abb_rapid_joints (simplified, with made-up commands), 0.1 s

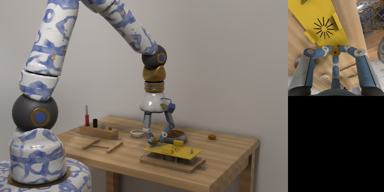R joints 31 13 6 123 -2 45 -146, 389 -156 65, 0 0 -100, -53 85 0, 21, tips 0 -20 146, 16 8 146, -16 8 146. Torso joints 480. Base. Camera -644 -755 454, 83 51 -21, 52 -85 -1
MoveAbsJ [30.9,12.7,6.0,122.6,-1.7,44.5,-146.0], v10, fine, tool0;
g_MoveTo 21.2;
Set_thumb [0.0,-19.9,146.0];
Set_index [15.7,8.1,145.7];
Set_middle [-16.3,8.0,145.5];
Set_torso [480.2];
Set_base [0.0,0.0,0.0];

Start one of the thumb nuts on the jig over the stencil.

MoveAbsJ [30.8,13.2,6.0,123.1,-1.8,43.6,-145.8], v30, fine, tool0;
g_MoveTo 6.4;
Set_thumb [0.0,-6.8,140.0];
Set_index [3.0,-1.6,137.9];
Set_middle [-4.9,-0.6,139.4];
Set_base [-0.1,0.1,0.0];
